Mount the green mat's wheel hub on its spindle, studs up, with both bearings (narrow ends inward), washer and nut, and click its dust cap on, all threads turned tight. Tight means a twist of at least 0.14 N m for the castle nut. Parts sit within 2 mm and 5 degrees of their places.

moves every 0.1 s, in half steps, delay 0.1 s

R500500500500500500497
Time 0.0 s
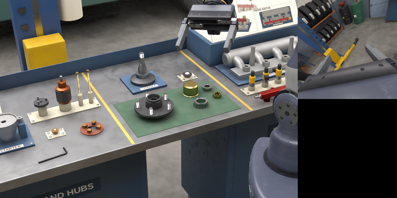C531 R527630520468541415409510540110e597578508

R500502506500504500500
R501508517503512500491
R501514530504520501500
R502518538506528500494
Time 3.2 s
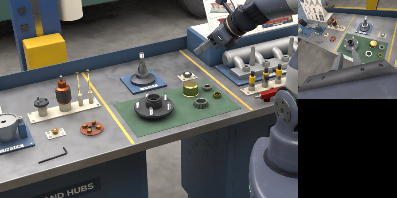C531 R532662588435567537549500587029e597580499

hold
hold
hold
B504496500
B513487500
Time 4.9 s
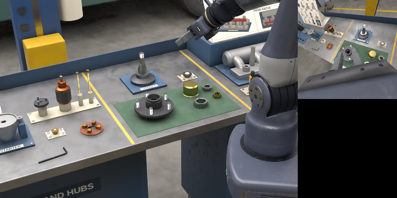C531 R519664606436568536549500587029e584579518

R514558509488492480500
R518576513486490473500
R520584514486490470500
R520588514486488470500
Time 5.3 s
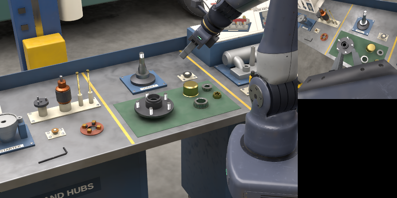C531 R523680608448582524543500590029e578578533

R521588515487488468500
R522590514489490467497
R522588514489490467500
R522586514489488467500
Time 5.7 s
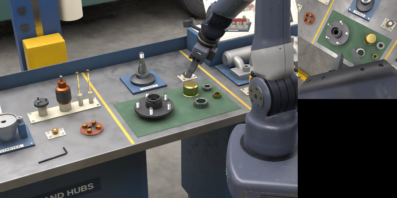C531 R527699611468594512535500594026e569580553

R522586514490488468500
R521582512490490468500
R521572512493490471500
R522560514495492475500
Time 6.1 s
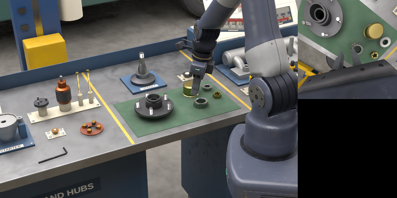C531 R532718614490599503526500597026e558588571

R522538514496494483500
R519522511498496487500
R512508507
hold
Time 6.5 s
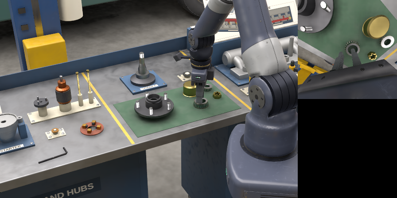C531 R536724617500600500523500597026e555592577

hold
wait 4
R500516494498500499500
R498530493
R498530496
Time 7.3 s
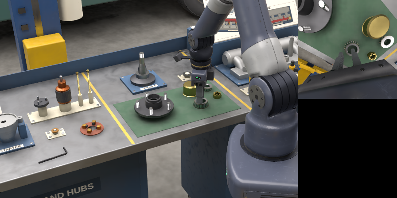C531 R536727616500600499523500597026e554594579

R501526498
R501514498
hold
hold
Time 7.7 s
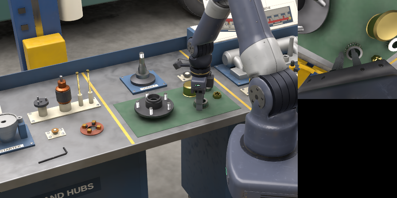C531 R536731616500600499523500597026e553596582

R500500500500500500474
hold
hold
hold
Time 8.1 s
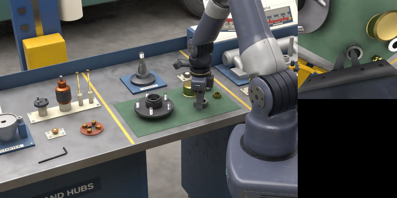C531 R536731616500600499523500597014e552596582

hold
hold
hold
hold
R501480498
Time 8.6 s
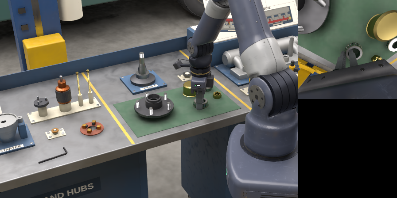C531 R536731616500600499523501597014e552596582

R500458500
R498438499
R494428498
R481438495
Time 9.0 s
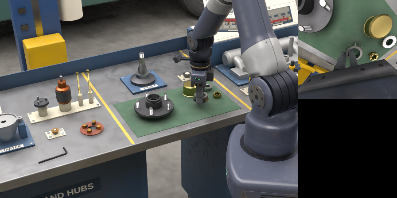C531 R535718616500600500523500597014e557589573

R465454492
R443474486
R425486481
R410494476
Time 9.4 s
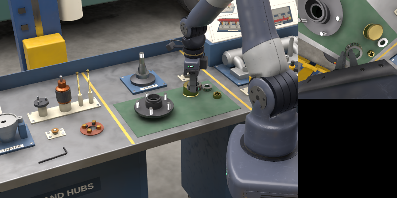C531 R523712613501600499523500597014e554588568

R406496475502500501500
R407496477
R413498479
R428504483
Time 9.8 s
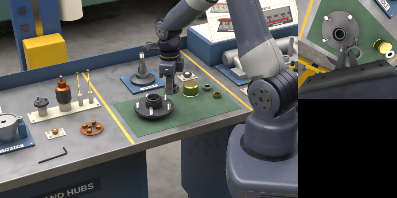C531 R505711608501600500523500597014e544591566

R446510486
R468514491
R487516497
R498510499
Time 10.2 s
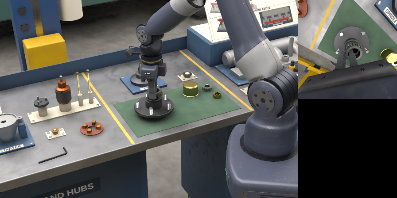C531 R495715606501600500523500597014e538594567

R501502498
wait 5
R503498500
hold
hold
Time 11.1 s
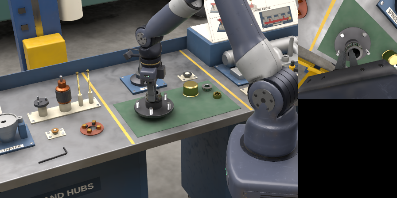C531 R495715606500600500523500597014e538594567

hold
R502498501500500500510
R502498501500500500509
hold
hold
